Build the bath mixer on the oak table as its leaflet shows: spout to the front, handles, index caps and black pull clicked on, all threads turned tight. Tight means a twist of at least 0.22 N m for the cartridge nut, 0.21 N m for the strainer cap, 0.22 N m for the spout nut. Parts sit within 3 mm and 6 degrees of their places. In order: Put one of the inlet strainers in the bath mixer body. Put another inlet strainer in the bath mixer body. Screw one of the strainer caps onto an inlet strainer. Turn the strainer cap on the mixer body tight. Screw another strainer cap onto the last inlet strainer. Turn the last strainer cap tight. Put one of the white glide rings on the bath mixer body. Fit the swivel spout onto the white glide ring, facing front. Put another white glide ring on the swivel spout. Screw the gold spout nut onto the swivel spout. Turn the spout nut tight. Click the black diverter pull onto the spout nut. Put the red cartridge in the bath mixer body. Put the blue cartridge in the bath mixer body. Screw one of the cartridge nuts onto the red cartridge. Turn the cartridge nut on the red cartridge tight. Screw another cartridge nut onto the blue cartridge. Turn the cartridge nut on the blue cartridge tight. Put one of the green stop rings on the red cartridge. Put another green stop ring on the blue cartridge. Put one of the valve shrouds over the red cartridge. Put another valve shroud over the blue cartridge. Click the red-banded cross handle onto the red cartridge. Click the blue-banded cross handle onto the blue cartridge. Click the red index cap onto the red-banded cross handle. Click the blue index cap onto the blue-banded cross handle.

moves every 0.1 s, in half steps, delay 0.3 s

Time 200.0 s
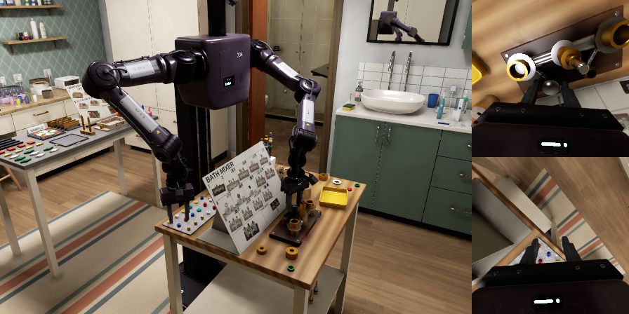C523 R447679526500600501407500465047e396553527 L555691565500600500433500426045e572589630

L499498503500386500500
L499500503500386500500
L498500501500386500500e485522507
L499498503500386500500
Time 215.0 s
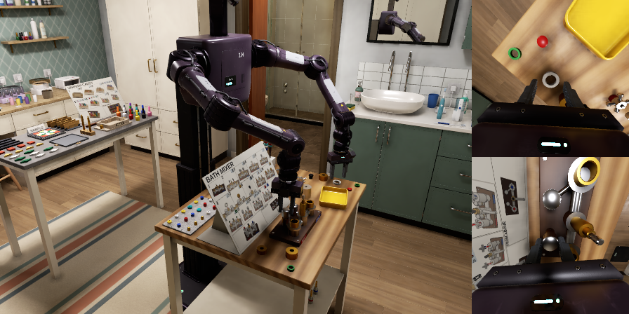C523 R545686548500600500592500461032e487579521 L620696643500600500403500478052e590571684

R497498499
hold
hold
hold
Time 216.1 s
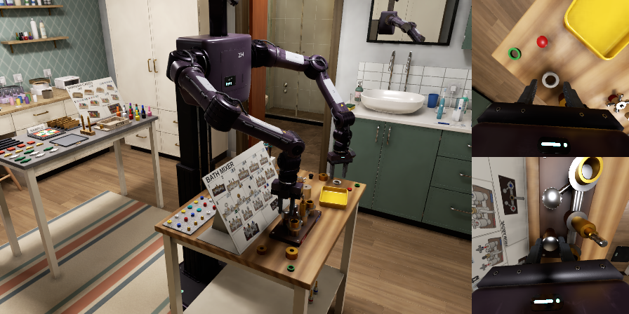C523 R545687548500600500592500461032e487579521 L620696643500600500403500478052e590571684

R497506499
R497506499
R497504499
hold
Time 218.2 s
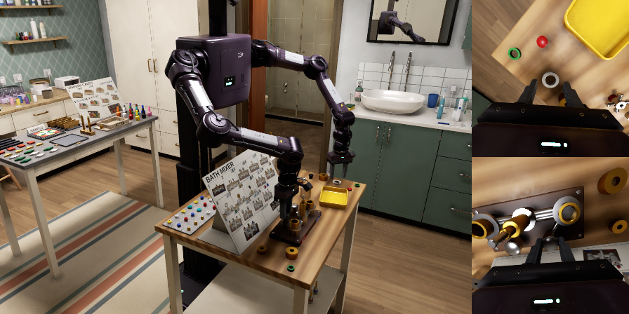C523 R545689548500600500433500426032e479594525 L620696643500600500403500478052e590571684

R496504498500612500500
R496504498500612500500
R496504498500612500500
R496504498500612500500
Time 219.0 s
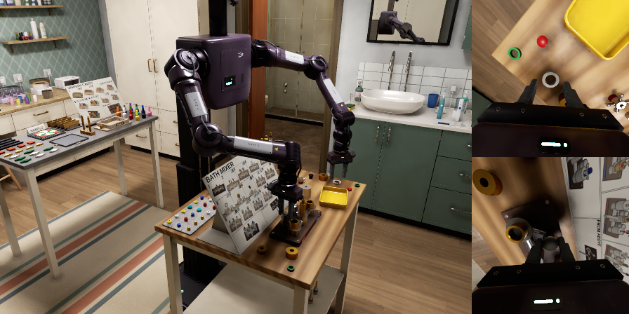C523 R545689548500600500443500582032e473606533 L620696643500600500403500477052e590571684

R496504498500612500500
R496506498500608500513
R496506498500584500500
R496504498500552500500
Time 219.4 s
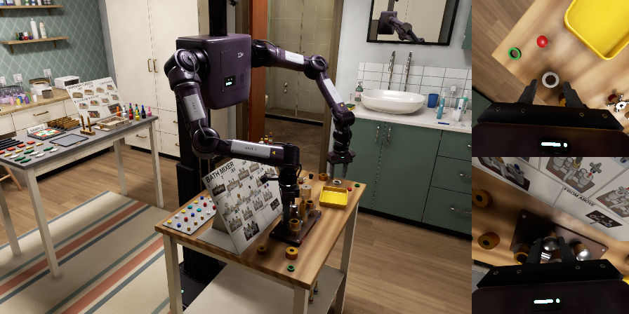C523 R545689548500600500524500597032e471610538 L620696643500600500403500478052e590571684

R496504498500510500500
R498502501500470500500
R498498501500428500500
R497498499502398499500
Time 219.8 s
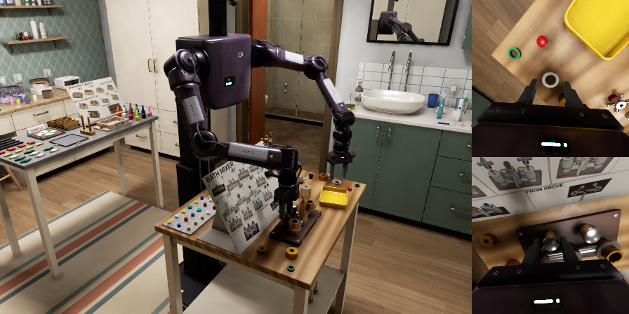C523 R545690548500600500561500579045e470613541 L620696643500600500403500478052e590571684

R497498499502388499500
R497498499499386498500
R497498499499386498500
R496498500500386500500
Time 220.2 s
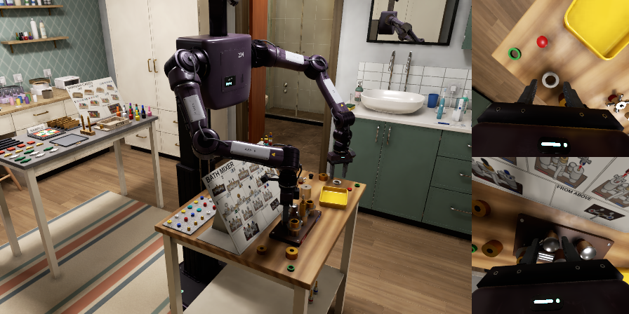C523 R545690548500600501494499600045e472609536 L620696643500600500403500478052e590571684

R496498500500386500500
R497498499500386500500
R497498499500386500500
R498498501500386500500
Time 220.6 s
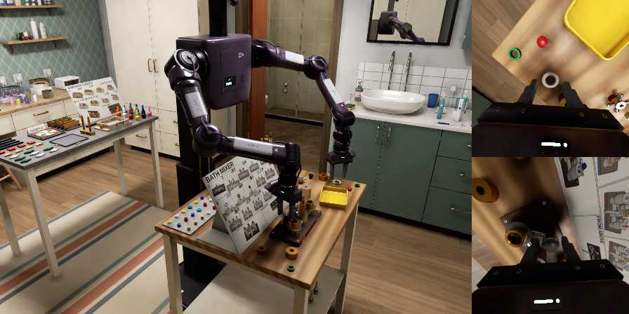C523 R545690548500600500426500568045e473605532 L620696643500600500403500478052e590571684

R498498501500386500500
R497498499500386500500
R497498499502386499500
R497498499502386499500
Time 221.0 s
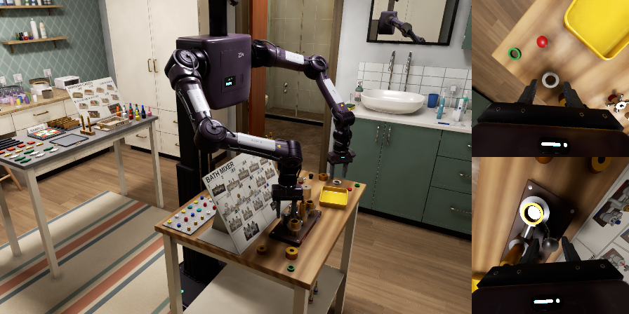C523 R545690548500600500403500475045e477598528 L620696643500600500403500478052e590571684

R496498500499386498500
R496498500499386498500
R497498499500386500500
R497498499500386500500
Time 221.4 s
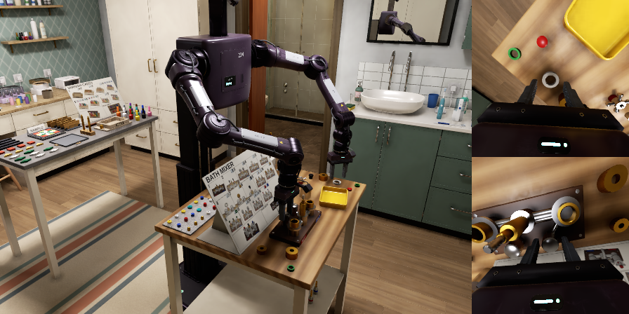C523 R545690548500600500458500409045e480592525 L620696643500600500403500478052e590571684

R497500499500386500500
R497500499500386500500
R498498501502388499500
R498498501502392499482
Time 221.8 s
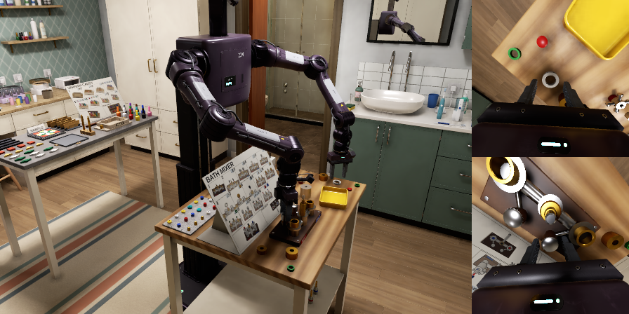C523 R545690548500600500543500410045e484586523 L620696643500600500403500478052e590571684

R497498499500416500500
R497498499500444500500
R497498499500472500500
hold
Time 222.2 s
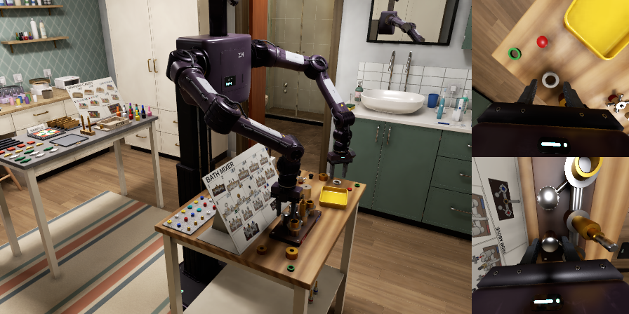C523 R545690548500600500594500466045e488580522 L620696643500600500403500478052e590571684

hold
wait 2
R497498499500520500500
R497498499500544500500
R498498501499574498500
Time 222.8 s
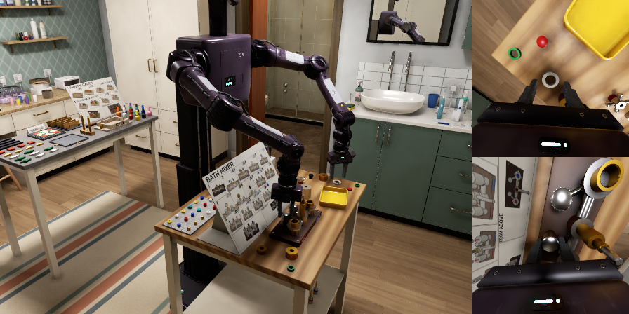C523 R545690548500600500598500478032e488579522 L620696643500600500403500478052e590571684

R498498501500600500500
R498498501500612500500
R498498501500614500500
R499498498500614500500
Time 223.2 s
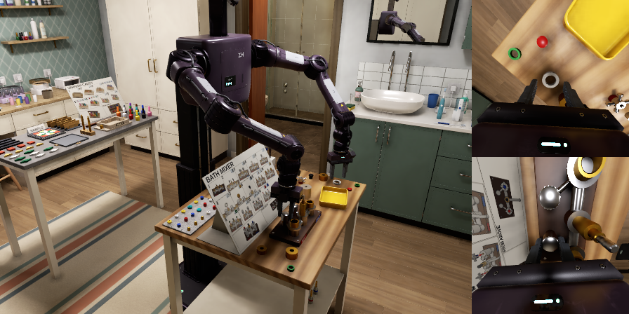C523 R545690548500600500579500439032e485583523 L620696642500600500403500478052e590571684

R499498498500614500500
R499498498499616498500
R499498498499616498500
R499498498500614500500
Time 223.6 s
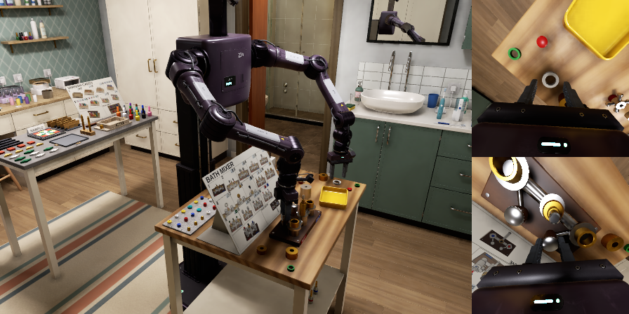C523 R545690548500600500515500401032e482588524 L620696643500600500403500478052e590571684

R499498498500614500500
R498498497500614500500
R498498497500616500500
R498498497498616501500
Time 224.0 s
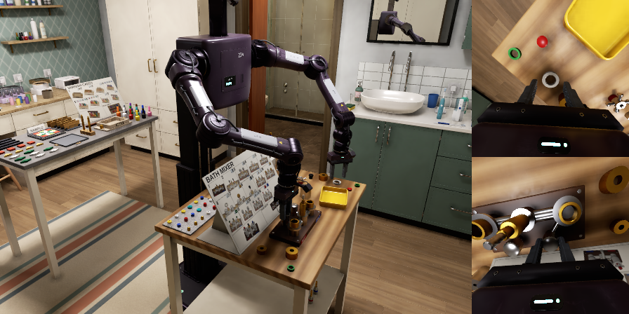C523 R545690548500600501425500433032e478596527 L620696643500600500403500477052e590571684

R498498497498614501500
R498498497500614500500
R498498497500614500500
R496498498498614501500
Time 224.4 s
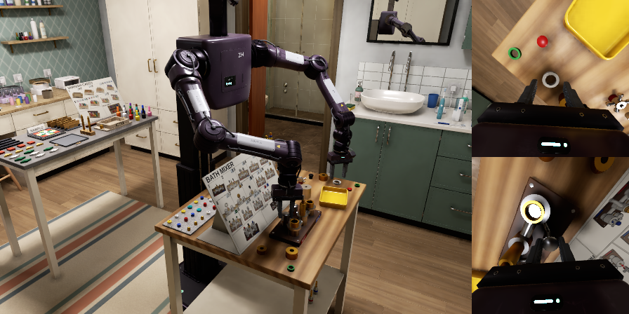C523 R545690548500600501401500516032e475602530 L620696643500600500403500477052e590571684

R496498498500614500500
R496498498500614500500e499516517
R496498498500614500500 Le503498489
R494498499500614500500
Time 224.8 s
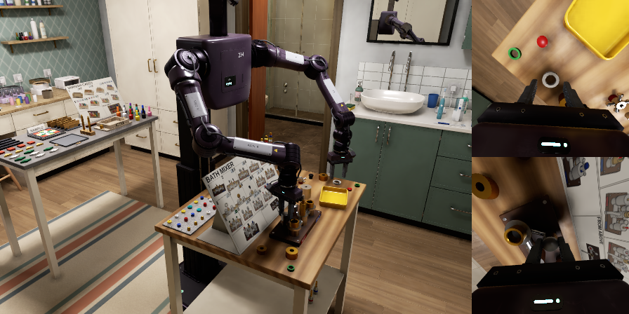C523 R545690548500600500449500586032e472607534 L620696643500600500403500478052e590571684

R494498499500610500512
R494498499500586500500
R494498499500552500500
R494498499500508500500
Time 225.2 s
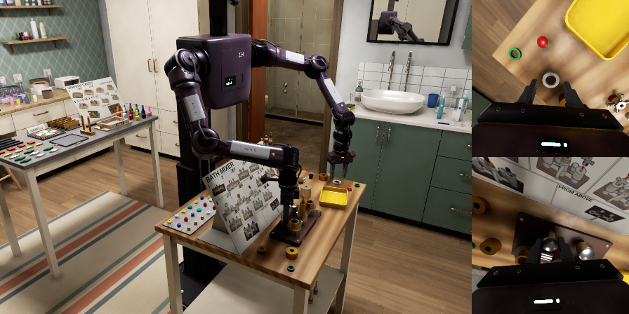C523 R545690548500600500534500594032e470612539 L620696642500600500403500478052e591570684

R498500501502466499500
R501498502500426500500
R498498501500398500500
R498498501500388500500
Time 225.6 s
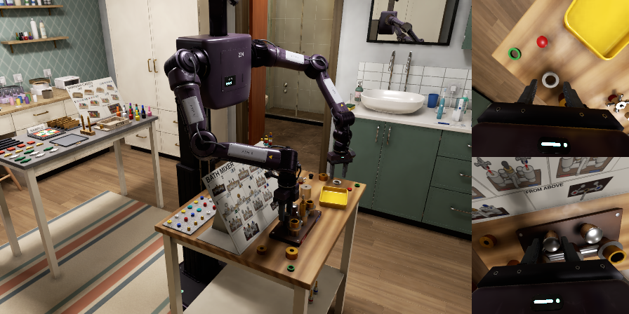C523 R545690548500600500557500582044e470612540 L620696642500600500403500478052e591570684

R497498502500386500500
R496498500500386500500
R497498499500386500500
R497498499500386500500
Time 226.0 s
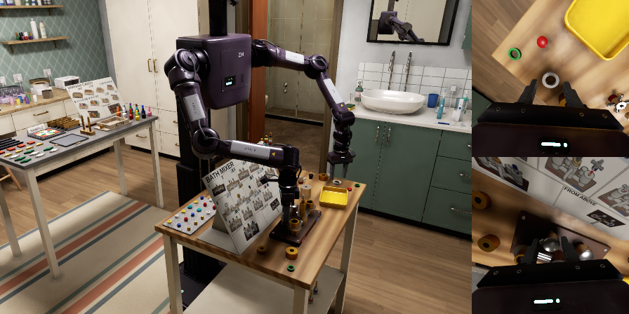C523 R545690548500600500483500599044e472607535 L620696642500600500403500478052e591570684

R497498499500386500500
R497498499500386500500
R497498499502386499500
R497498499502386499500
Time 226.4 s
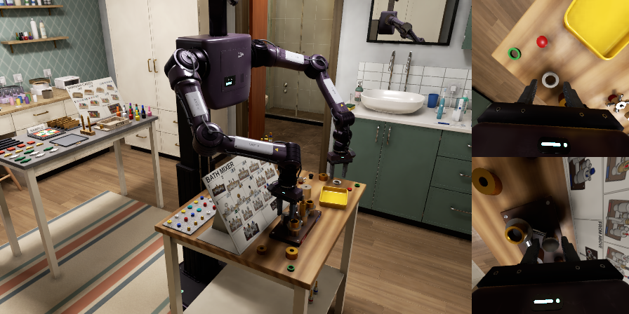C523 R545690548500600500413500550044e475602530 L620696643500600500403500478052e591570684

R497498499499386498500
R498498501499386498500
R496498500500386500500
R497498499500386500500
